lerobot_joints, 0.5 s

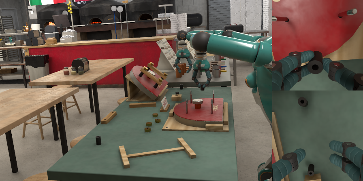R joints 99 81 -69 69 -83 95 12, 565 -454 141, 0 0 -100, -100 0 0, 36, tips 0 -27 145, 12 26 147, -12 26 146. L joints 126 27 -84 91 -75 81 83, 418 -96 120, 1 -1 -100, 99 -12 1, 9, tips 0 13 144, 12 -13 146, -12 -13 146. Torso joints 421. Base. Camera 267 1682 522, 28 -93 -22, -96 -27 -8
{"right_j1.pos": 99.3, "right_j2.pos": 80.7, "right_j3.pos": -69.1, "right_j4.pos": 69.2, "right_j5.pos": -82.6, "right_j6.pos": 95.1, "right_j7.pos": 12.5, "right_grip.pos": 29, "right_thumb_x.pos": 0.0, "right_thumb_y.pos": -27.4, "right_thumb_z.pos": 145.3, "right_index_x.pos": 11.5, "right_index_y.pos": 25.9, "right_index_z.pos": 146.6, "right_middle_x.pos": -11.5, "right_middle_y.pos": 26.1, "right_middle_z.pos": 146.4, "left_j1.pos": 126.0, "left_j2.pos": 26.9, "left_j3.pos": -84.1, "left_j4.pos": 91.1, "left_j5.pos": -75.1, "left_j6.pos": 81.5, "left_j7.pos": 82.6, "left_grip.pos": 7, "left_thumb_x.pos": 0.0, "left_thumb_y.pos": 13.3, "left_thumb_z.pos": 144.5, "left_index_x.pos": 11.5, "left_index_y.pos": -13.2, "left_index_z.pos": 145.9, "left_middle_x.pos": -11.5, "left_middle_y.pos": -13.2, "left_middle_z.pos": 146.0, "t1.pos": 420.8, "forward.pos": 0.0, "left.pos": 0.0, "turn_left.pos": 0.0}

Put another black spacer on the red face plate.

{"right_j1.pos": 100.0, "right_j2.pos": 73.7, "right_j3.pos": -70.3, "right_j4.pos": 45.0, "right_j5.pos": -85.8, "right_j6.pos": 95.1, "right_j7.pos": -5.3, "right_grip.pos": 29, "right_thumb_x.pos": 0.0, "right_thumb_y.pos": -27.7, "right_thumb_z.pos": 146.0, "right_index_x.pos": 11.5, "right_index_y.pos": 26.2, "right_index_z.pos": 146.7, "right_middle_x.pos": -11.5, "right_middle_y.pos": 26.4, "right_middle_z.pos": 146.5, "left_j1.pos": 125.1, "left_j2.pos": 48.7, "left_j3.pos": -81.6, "left_j4.pos": 114.3, "left_j5.pos": -72.5, "left_j6.pos": 82.9, "left_j7.pos": 84.4, "left_grip.pos": 0, "left_thumb_x.pos": 0.0, "left_thumb_y.pos": -5.7, "left_thumb_z.pos": 134.8, "left_index_x.pos": 11.5, "left_index_y.pos": 1.5, "left_index_z.pos": 139.1, "left_middle_x.pos": -11.5, "left_middle_y.pos": 2.6, "left_middle_z.pos": 139.2, "t1.pos": 421.3, "forward.pos": 0.0, "left.pos": 0.0, "turn_left.pos": 0.0}
